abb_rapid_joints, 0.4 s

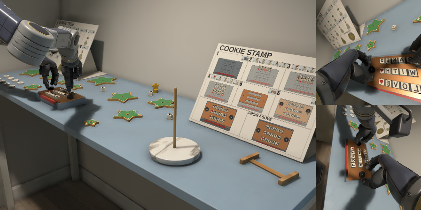R joints 63 59 -104 97 71 -48 -24, 445 -139 86, 0 -1 -100, 52 85 -1, 32, tips 15 22 125, 23 69 125, 6 69 126, -10 40 66, -21 39 59. L joints 11 42 -87 87 6 -100 103, 445 23 62, 0 0 -100, -85 -53 0, 31, tips 15 -23 124, 24 -69 126, 6 -70 125, -10 -40 66, -21 -39 60. Torso joints 698. Base. Camera -175 -1306 473, 64 68 -34, 73 -69 0
T_ROB_R: MoveAbsJ [62.6,58.6,-103.8,97.0,70.8,-47.7,-24.2], vmax, fine, tool0;
T_ROB_R: g_MoveTo 32.2;
T_ROB_R: Set_thumb [15.3,22.1,124.6];
T_ROB_R: Set_index [23.5,69.3,125.4];
T_ROB_R: Set_middle [6.4,69.2,125.6];
T_ROB_R: Set_ring [-9.7,40.5,66.0];
T_ROB_R: Set_little [-21.2,39.3,59.5];
T_ROB_L: MoveAbsJ [11.4,41.9,-86.8,87.5,5.8,-100.0,102.8], vmax, fine, tool0;
T_ROB_L: g_MoveTo 31.1;
T_ROB_L: Set_thumb [15.1,-23.1,124.4];
T_ROB_L: Set_index [23.7,-68.9,125.7];
T_ROB_L: Set_middle [6.3,-69.5,125.5];
T_ROB_L: Set_ring [-9.8,-40.3,65.9];
T_ROB_L: Set_little [-21.3,-38.8,59.5];
Set_torso [698.0];
Set_base [0.0,0.0,0.0];

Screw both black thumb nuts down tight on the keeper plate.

T_ROB_R: MoveAbsJ [49.1,62.1,-95.6,78.7,99.6,-67.3,-76.4], vmax, fine, tool0;
T_ROB_R: g_MoveTo 28.6;
T_ROB_R: Set_thumb [14.9,24.5,124.2];
T_ROB_R: Set_index [23.5,68.8,125.1];
T_ROB_R: Set_middle [6.4,68.7,125.1];
T_ROB_R: Set_ring [-9.8,40.5,65.8];
T_ROB_R: Set_little [-21.1,39.3,59.5];
T_ROB_L: MoveAbsJ [11.7,41.8,-87.0,87.7,5.7,-99.9,102.8], vmax, fine, tool0;
T_ROB_L: g_MoveTo 29.1;
T_ROB_L: Set_thumb [15.0,-24.7,124.4];
T_ROB_L: Set_index [23.6,-69.2,125.2];
T_ROB_L: Set_middle [6.3,-68.5,125.0];
T_ROB_L: Set_ring [-9.8,-40.3,66.7];
T_ROB_L: Set_little [-20.8,-39.0,59.8];
Set_base [0.2,-0.2,0.0];
